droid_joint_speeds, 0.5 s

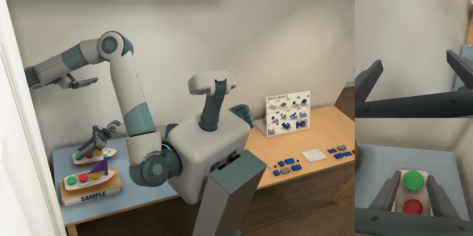R joints 44 -5 -52 55 -126 44 -33, 725 215 78, 32 68 -66, 91 -42 0, 52. L joints 135 -13 136 99 101 110 -157, 668 162 640, 30 -91 -27, -90 -18 -41, 128. Torso joints 864. Camera -400 641 1317, 54 -56 -63, -65 -75 11

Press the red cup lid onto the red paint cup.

[-0.36, 0.49, 0.02, 0.95, -0.30, 0.21, 0.46, 0.53, 0.00, 0.00, 0.00, 0.00, 0.00, 0.00, 0.00, 0.00, 0.000]
